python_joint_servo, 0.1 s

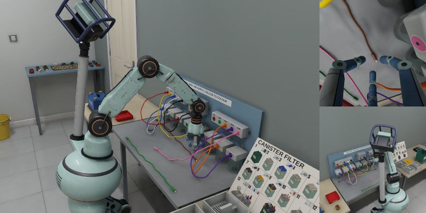R joints 18 27 100 3 45 46, 456 -156 81, -2 -1 -100, 41 -91 0, 40, tips 0 -28 147, 24 14 147, -24 14 147. Torso joints 215. Base. Camera -397 -1257 871, 46 81 -37, 87 -49 0
arm.servo_j([0.310, 0.473, 1.737, 0.055, 0.780, 0.807])
arm.gripper.move(0.040)
arm.move_thumb(0.000, -0.028, 0.147)
arm.move_index(0.024, 0.014, 0.147)
arm.move_middle(-0.024, 0.014, 0.147)
torso.move(0.215)
base.move(0.000, 0.000, 0.000)

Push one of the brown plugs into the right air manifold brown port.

arm.servo_j([0.301, 0.515, 1.760, 0.062, 0.707, 0.869])
arm.move_index(0.025, 0.014, 0.147)
arm.move_middle(-0.025, 0.014, 0.147)
